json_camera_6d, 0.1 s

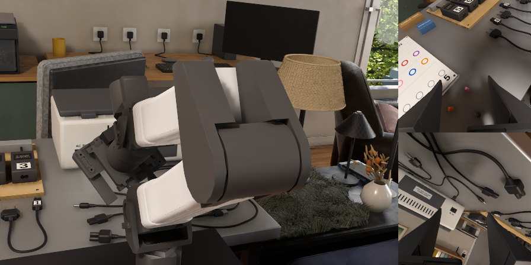R -131 100 831, -38 29 88, -71 51 -48, 75. L -766 142 589, 20 30 93, 90 31 -30, 75. Camera 1270, 8 -94 -34
{"right": {"position": [-0.131, 0.100, 0.831], "rotation": [0.589, 0.808, -0.015, -0.712, 0.511, -0.481], "gripper": 0.075}, "left": {"position": [-0.766, 0.142, 0.589], "rotation": [0.376, -0.903, 0.208, 0.904, 0.309, -0.295], "gripper": 0.075}}

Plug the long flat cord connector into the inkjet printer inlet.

{"right": {"position": [-0.131, 0.100, 0.831], "rotation": [0.589, 0.808, -0.015, -0.712, 0.511, -0.481], "gripper": 0.058}, "left": {"position": [-0.766, 0.142, 0.589], "rotation": [0.376, -0.903, 0.208, 0.904, 0.309, -0.295], "gripper": 0.075}}
